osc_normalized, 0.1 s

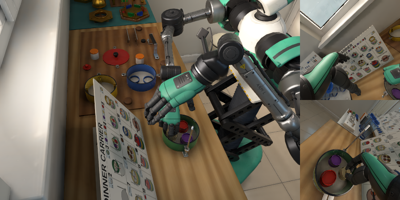R 444 220 53, 0 2 -100, 19 98 2, 7, tips 15 34 124, 24 55 125, 6 56 125, -10 43 56, -22 42 51. L 503 332 317, 0 0 -100, -100 0 0, 96, tips 15 12 123, 21 -106 124, 4 -106 125, -13 -107 122, -28 -104 102. Base. Camera 646 716 802, -15 -66 -74, -98 19 2

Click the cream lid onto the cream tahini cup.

[0.000, 0.000, 0.000, 0.000, 0.000, 0.000, 1.00, 0.000, 0.000, 0.000, 0.000, 0.000, 0.000, 0.000, 0.000, 0.000, 0.000, 0.000, 0.000, 0.000, 0.000, 0.000, 0.000, 0.000, 0.000, 0.000, 0.000, 0.000, -1.00, 0.000, 0.000, 0.000, 0.000, 0.000, 0.000, 0.000, 0.000, 0.000, 0.000, 0.000, 0.000, 0.000, 0.000, 0.000, 0.000, 0.000, 0.000]
